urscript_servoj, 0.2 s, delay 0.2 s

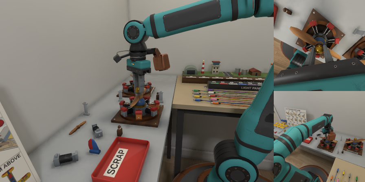R joints -49 -19 122 0 78 129, 319 294 120, 0 0 -100, 98 18 0, 26. Camera -307 548 341, 88 -34 -32, -37 -93 -3
servoj([-0.8550, -0.3396, 2.1230, -0.0048, 1.3591, 2.2480])
rq_move(194)

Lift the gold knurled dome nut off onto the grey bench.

servoj([-0.8537, -0.3399, 2.1228, 0.0009, 1.3622, 1.2616])
rq_move(254)
